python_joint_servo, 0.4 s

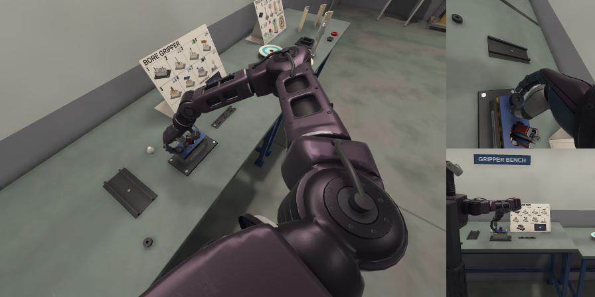R joints 88 47 -114 100 92 -35 -15, 485 -122 101, -4 -11 -99, 43 89 -11, 30, tips 12 18 104, 20 60 105, 5 61 106, -8 34 54, -18 33 49. Torso joints 759. Base. Camera 108 -45 618, 45 -33 -83, -60 -80 0
arm.servo_j([1.543, 0.815, -1.996, 1.738, 1.611, -0.616, -0.268])
arm.gripper.move(0.030)
arm.move_thumb(0.012, 0.018, 0.104)
arm.move_index(0.020, 0.060, 0.105)
arm.move_middle(0.005, 0.061, 0.106)
arm.move_ring(-0.008, 0.034, 0.054)
arm.move_little(-0.018, 0.033, 0.049)
torso.move(0.759)
base.move(0.000, 0.000, 0.000)

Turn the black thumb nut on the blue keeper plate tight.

arm.servo_j([1.370, 0.708, -1.713, 1.444, 1.991, -1.085, -1.310])
arm.gripper.move(0.028)
arm.move_thumb(0.013, 0.018, 0.104)
arm.move_index(0.020, 0.058, 0.105)
arm.move_middle(0.005, 0.058, 0.105)
arm.move_little(-0.018, 0.033, 0.050)
torso.move(0.760)
